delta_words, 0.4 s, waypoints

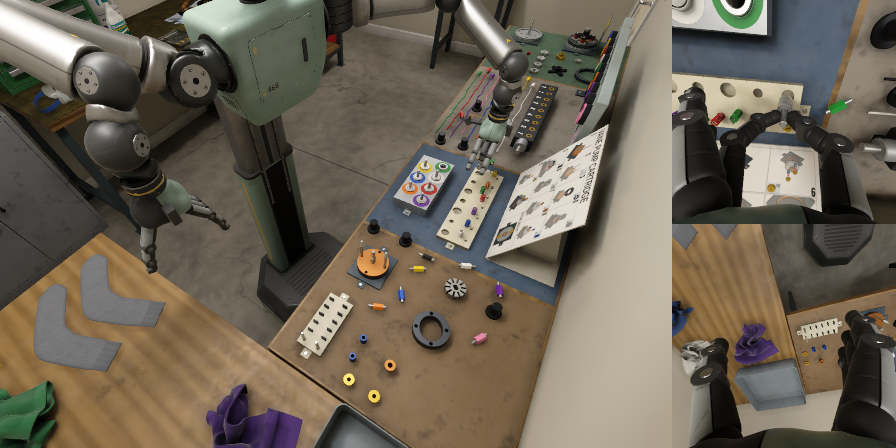R -321 522 384, 0 100 0, 68 0 73, 126, tips 0 -75 145, 23 74 147, 0 74 147, -23 74 147. L 462 813 918, -3 100 -4, 54 5 84, 4, tips 0 12 145, 23 -88 140, 0 -10 146, -23 -87 141. Base. Camera 1789, -5 78 62, 100 6 0

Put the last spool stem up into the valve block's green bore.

R right 0 tipaway 0 L left 72 up 20 away 7 tipnear 1 close 4t500493497i500507503m500511495r500508504 B500500500
